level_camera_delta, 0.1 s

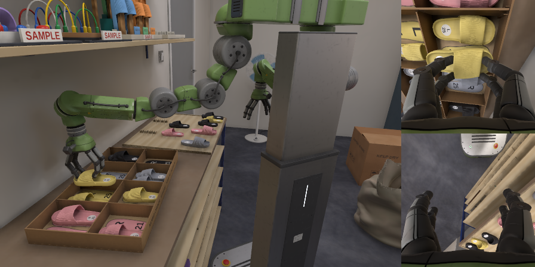R 321 412 1372, 0 100 0, -91 0 -41, 126, tips 18 -74 147, 18 74 147, -18 74 147, -18 -74 147. L -402 471 829, 10 99 -1, -99 10 9, 47, tips 19 32 147, 18 -31 147, -18 -33 147, -18 32 147. Base. Camera 575, 0 36 93, 100 -1 0

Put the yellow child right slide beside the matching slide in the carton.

R500500500500500500500 L498514506500501500485t500498499i500502499m500504499r500496499 B500500500
